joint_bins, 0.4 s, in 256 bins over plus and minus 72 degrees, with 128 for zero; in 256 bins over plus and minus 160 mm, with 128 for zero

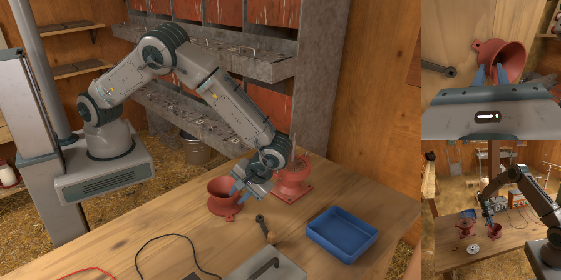R joints 64 52 13 88 -4 71 -77, 340 -373 55, -21 46 -86, -38 77 51, 26. Torso joints 506. Base. Camera -3 -961 638, 36 79 -50, 89 -45 -6

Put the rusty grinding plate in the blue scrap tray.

128 127 128 126 128 130 128 60 128 128 128 128
